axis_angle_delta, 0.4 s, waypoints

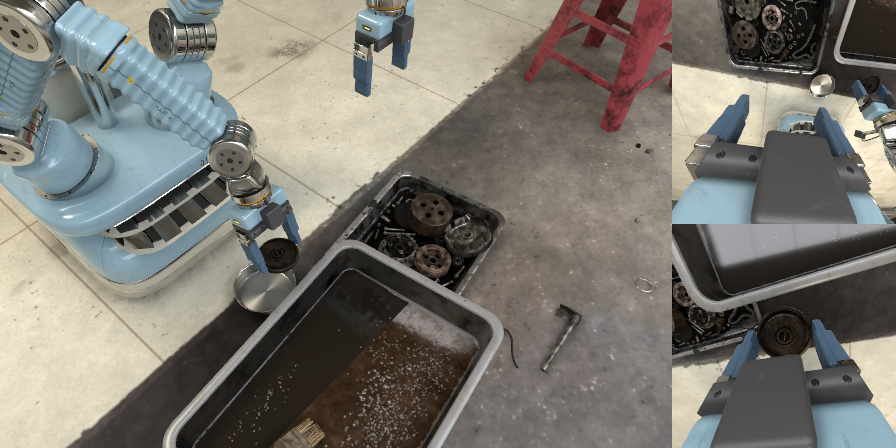R 557 -17 318, 30 0 -95, 0 -100 0, 77. L 564 269 551, 0 0 -100, 0 -100 0, 94. Camera 1022 -370 1090, -42 47 -77, 76 66 -1

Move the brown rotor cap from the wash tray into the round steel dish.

right position: -8.7 2.5 -12.3; rotation: 0.01 1.00 -0.05 0.6; gripper: 6.2
left rotation: 0.53 -0.85 0.00 0.1
